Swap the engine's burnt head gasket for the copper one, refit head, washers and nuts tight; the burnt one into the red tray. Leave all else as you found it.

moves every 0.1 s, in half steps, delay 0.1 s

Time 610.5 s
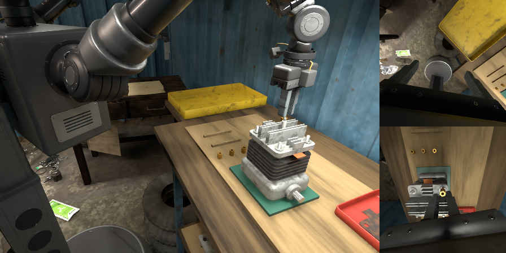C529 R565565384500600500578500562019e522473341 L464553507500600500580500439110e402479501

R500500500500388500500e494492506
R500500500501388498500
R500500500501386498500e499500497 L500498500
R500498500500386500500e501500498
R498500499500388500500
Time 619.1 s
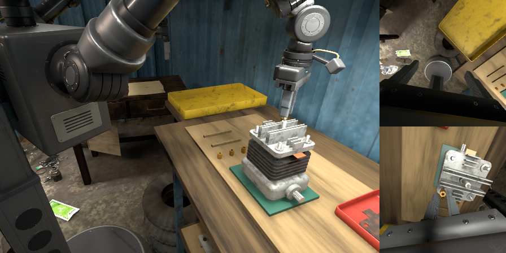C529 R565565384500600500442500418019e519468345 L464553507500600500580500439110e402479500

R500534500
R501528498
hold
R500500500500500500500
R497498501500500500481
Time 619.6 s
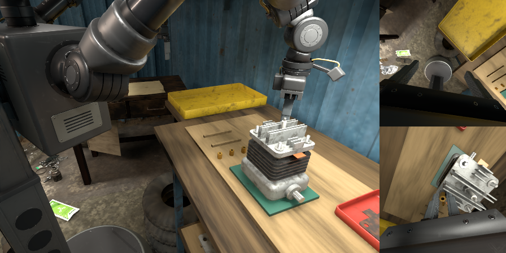C529 R565570384500600500460500408019e520469346 L464553507500600500579500439110e402479500

hold
hold
hold
hold
hold
R500500500500544500500
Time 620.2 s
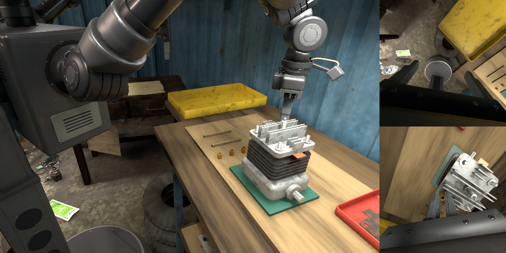C529 R564570384500600500460500408013e520469346 L464553507500600500580500439110e402479500

R500500500500590500500
R501500498500612500500
R501500498500614500500
R501500498500614500500
R501500498500612500500
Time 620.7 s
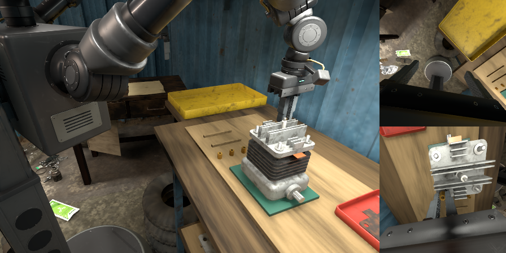C529 R564570384500600500406500466013e522473343 L464553507500600500580500439110e402479500

R501500498500612500500
R500500500500612500500
R500500500500612500500
R500500500500612500500
R501500498500612500500
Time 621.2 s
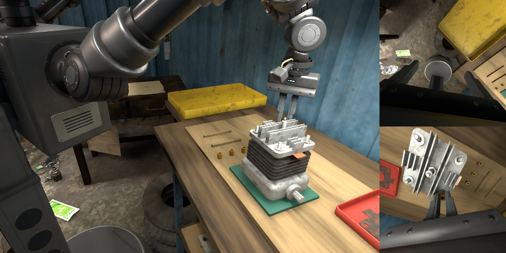C529 R564570384500600500420500560013e525477339 L464553507500600500580500439110e402479500

R501500498500614500500e513524487
R501500498500614500500
R500500500500612500500
R500500500500612500500
R500500500500612500500
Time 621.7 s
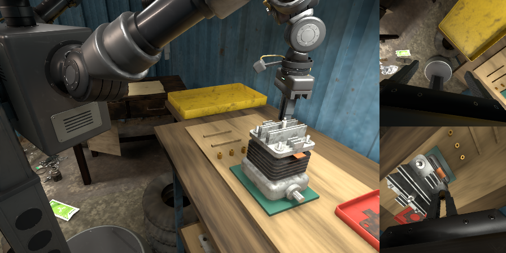C529 R565570384500600500508500600013e528482336 L464553507500600500580500439110e402479500

R500500500500614500500e500500500
R500500500500612500500
R500500500500612500500
R500500500500612500500e497496501
R500500500500612500500
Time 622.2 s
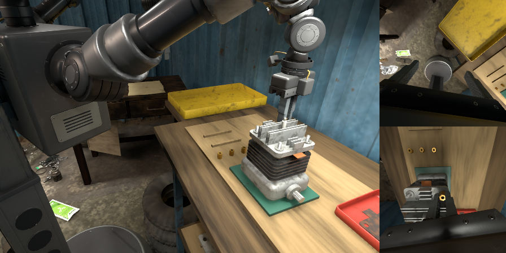C529 R564570384500600500589500546013e529484335 L464553507500600500579500439110e402479500

R500500500500612500500e499500497
R500500500500612500500e497496501
R500500500500614500500
R500500500500612500500e502504497
R500500500500604500510e497496501
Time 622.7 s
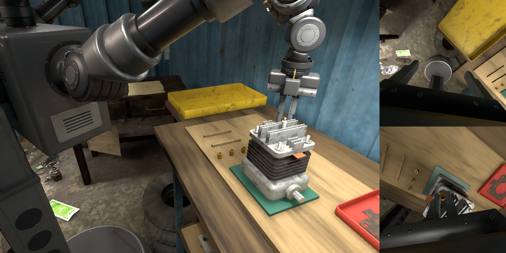C529 R564570384500600500586500449013e528484336 L464553507500600500580500439110e402479500

R500500500500568500506
hold
hold
R501496498
R501480498
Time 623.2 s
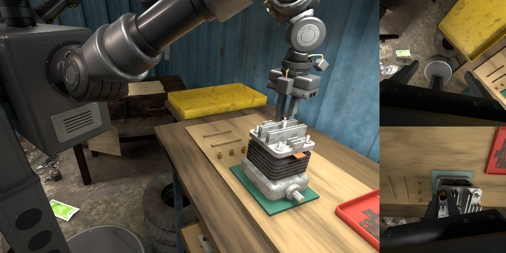C529 R565570384500600500559500420019e528483336 L464553507500600500580500439110e402479500

R500464500500492500500
R497470501500456500500
R498486499500414500500
R498498499500392500500
R500500500500388500500
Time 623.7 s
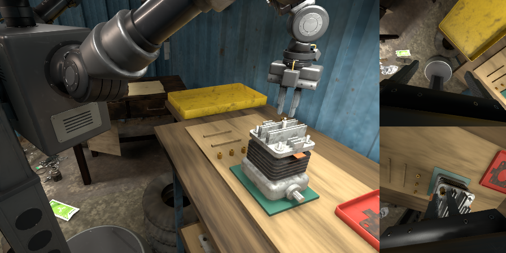C529 R564565384500600500586500449019e526480337 L464553507500600500580500439110e402479500

R500500500500388500500
R500498500500386500500
R500498500500386500500e486476515
R499500502501388498500
R499500502501388498500
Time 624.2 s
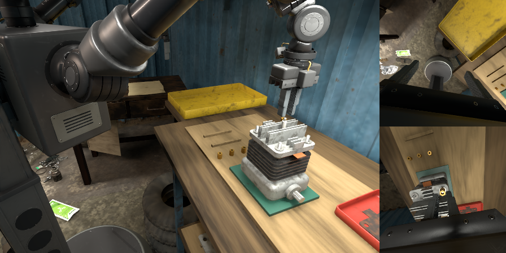C529 R565565384500600500589500546019e523475340 L464553507500600500580500439110e402479500

R500500500500386500500
R501500498500388500500
R500500500500388500500e496494502
R497498501500388500500
R498498499500386500500e502502497
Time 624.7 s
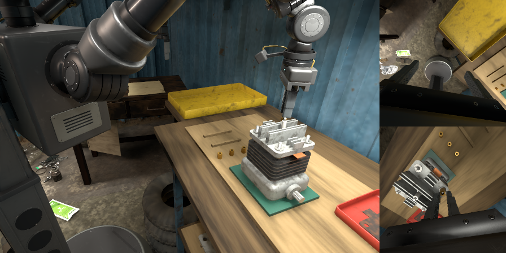C529 R565565384500600500509500600019e521471343 L464553507500600500580500439110e402479500

R500500500500388500500
R500500500500388500500e502504497
R500500500500386500500
R500500500500388500500e498500499
R500498500500388500500e502502497
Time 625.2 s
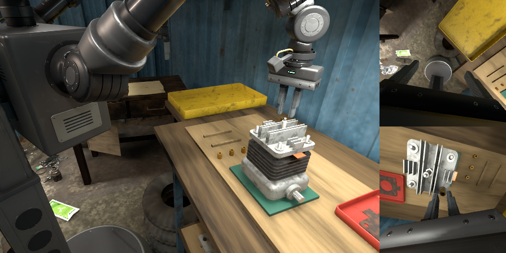C529 R565565384500600500420500561019e521471343 L464553507500600500580500439110e402479500

R500500500500388500500e502502494
R500500500500388500500e502504494
R498500499500386500500
R499498502502388501500e501502498
R499498502500388500500
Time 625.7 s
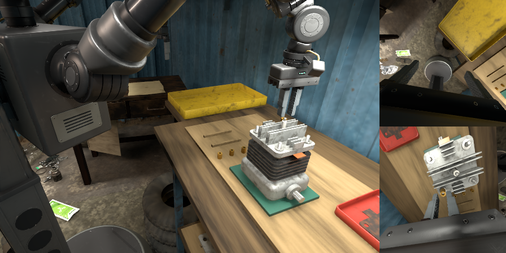C529 R565565384500600500406500465019e521471343 L464553507500600500579500439110e402479500

R500500500500388500500e496492507
R498504499500394500500
R498520499500430500500
R500534500
R500528500
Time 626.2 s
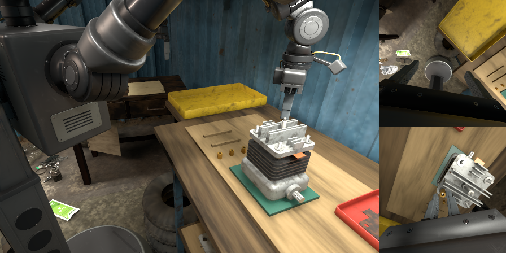C529 R564567384500600500460500408019e520469344 L464553507500600500580500439110e402479501

R502510501500500500500
R500500500
R498498499500500500481
hold
hold
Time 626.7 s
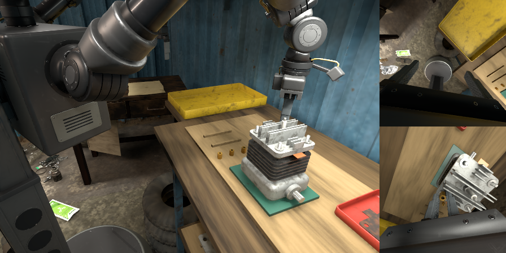C529 R565570384500600500460500408014e522471345 L464553507500600500580500439110e402479501

hold
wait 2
R500500500500546500500
R500500500500590500500
R500500500500612500500
R500500500500614500500
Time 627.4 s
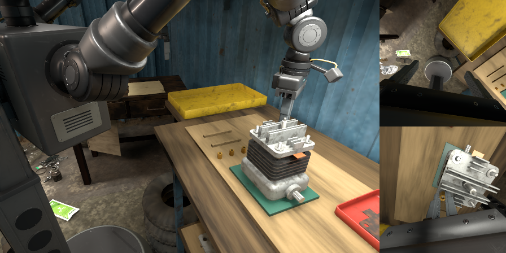C529 R565570384500600500435500424013e522472343 L464553507500600500580500439110e402479501

R500500500500612500500
R500500500500614500500
R500500500500612500500
R500500500500612500500
R500500500500614500500
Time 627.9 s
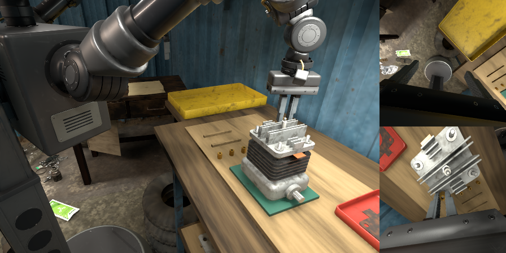C529 R564570384500600500401500515013e525477340 L464553507500600500580500439110e402479501

R500500500500614500500
R500500500500612500500
R500500500500614500500
R500500500500614500500e512524489
R500500500500614500500
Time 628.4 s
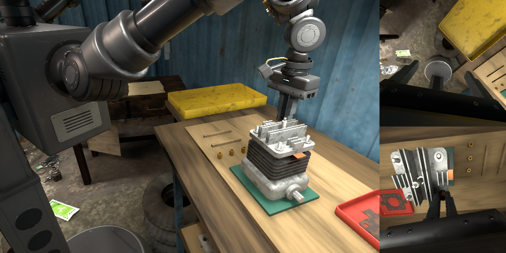C529 R564570384500600500460500592013e527481337 L464553507500600500580500439110e402479501

R501500498500614500500e503504499
R501500498500612500500
R501500498500612500500
R501500498500614500500e498496503
R501500498500614500500
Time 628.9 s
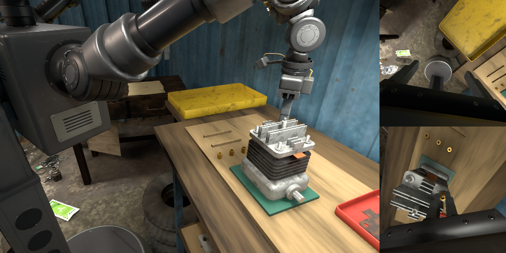C529 R564570384500600500556500583013e529485335 L464553507500600500580500439110e402479501

R501500498500614500500
R501500498500614500500e498496503
R501500498500612500500
R501500498500612500500
R501500498500608500500e498494503
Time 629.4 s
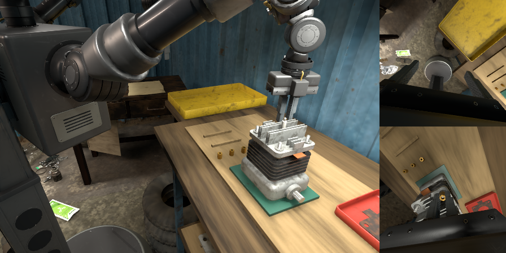C529 R564570384500600500600500496013e528484335 L464553507500600500580500439110e402479500

R501500498500572500500
hold
hold
hold
R500500500500530500500
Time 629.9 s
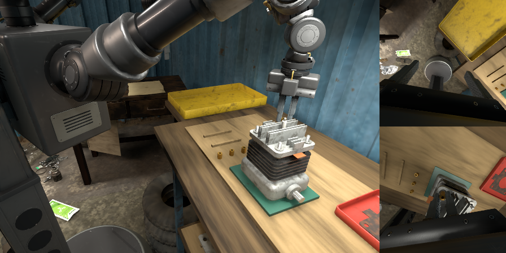C529 R564570384500600500586500449014e528483336 L464553507500600500580500439110e402479500

R500500500500558500500
R500500500500570500500
R501500498499566502500
R500500500500542500500
R500500500500518500500
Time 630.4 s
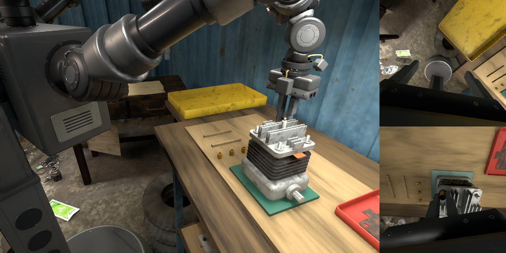C529 R564570384500600500556500417015e529485335 L464553507500600500580500439110e402479500

hold
hold
hold
R500500500500500500510
R500500500500500500505
hold
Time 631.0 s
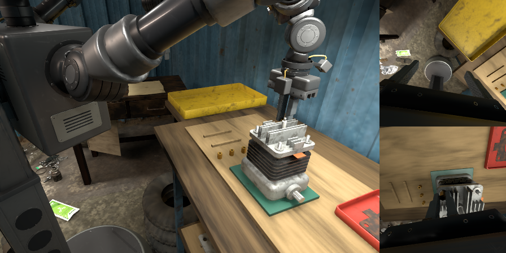C529 R564570384500600500550500413015e529485335 L464553507500600500580500439110e402479500

R501500498
R501488498e492484505
R498466499e479464510
R488458504500488500500e475458510
R470474509500466500500
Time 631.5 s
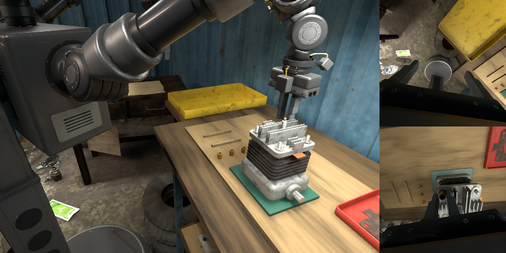C529 R565568384500600500549500413020e527482336 L464553507500600500580500439110e402479500

R450492518498436499503
R431500527500408500500
R416500534500390500500
R409500535500386500500
R409500535500382500500
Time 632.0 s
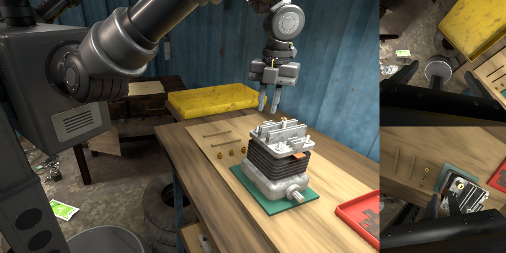C529 R551565389500600500591500458023e523476336 L464553507500600500579500439110e402479500

R413506532499384502500
R424516530501382503503
R437530524501382503500
R453546518502384501500
R465562513500384500500
